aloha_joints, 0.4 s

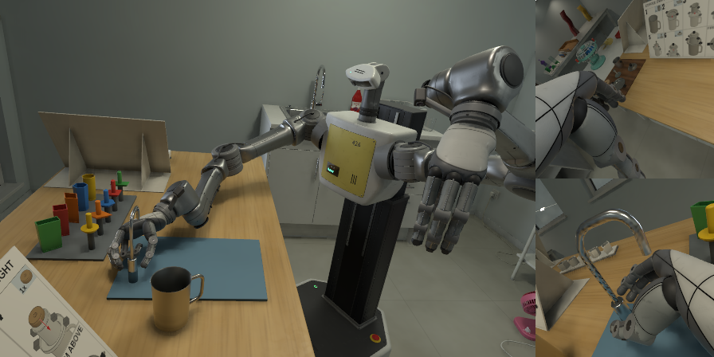R joints 70 21 -69 59 18 -28 134, 905 63 59, 37 79 -48, 91 -42 0, 38, tips 14 24 134, 26 78 135, 7 78 135, -11 43 72. L joints 85 93 -52 92 81 -91 44, 609 572 365, 0 0 -100, -91 -42 0, 104, tips 9 10 133, 25 -112 135, 6 -113 135, -11 -113 131. Torso joints 625. Base. Camera 1097 789 601, -57 -72 -39, -81 58 10
[1.488, 1.621, -0.910, 1.612, 1.411, -1.590, 0.762, 1.00, 0.009, 0.010, 0.133, 0.025, -0.112, 0.135, 0.006, -0.113, 0.135, -0.011, -0.113, 0.131, 1.218, 0.374, -1.203, 1.022, 0.308, -0.484, 2.343, 0.37, 0.014, 0.024, 0.134, 0.026, 0.078, 0.135, 0.007, 0.078, 0.135, -0.011, 0.043, 0.072, 0.625, 0.000, 0.000, 0.000]

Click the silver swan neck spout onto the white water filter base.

[1.488, 1.621, -0.910, 1.612, 1.411, -1.590, 0.762, 1.00, 0.009, 0.010, 0.133, 0.025, -0.112, 0.135, 0.006, -0.113, 0.135, -0.011, -0.113, 0.131, 1.217, 0.372, -1.203, 1.020, 0.306, -0.484, 2.343, 0.30, 0.015, 0.027, 0.135, 0.026, 0.074, 0.135, 0.006, 0.073, 0.135, -0.011, 0.043, 0.072, 0.625, 0.000, 0.000, 0.000]
